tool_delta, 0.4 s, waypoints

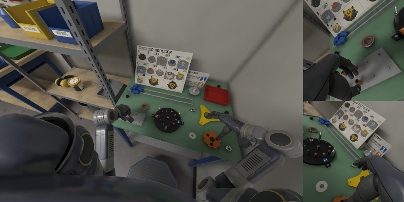R 327 515 206, -23 97 10, -23 -16 96, 96, tips 15 -12 123, 21 106 124, 4 106 125, -13 107 122, -28 104 102. L -164 598 308, -1 100 0, -20 0 -98, 21, tips 15 -29 124, 23 -65 125, 6 -65 126, -10 -41 66, -22 -39 60. Base. Head 16 54. Camera 643, 0 81 59, 100 0 0

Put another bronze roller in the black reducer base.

R500500500 L501500514500500500500t500500500i500500500l500500500 B500500500
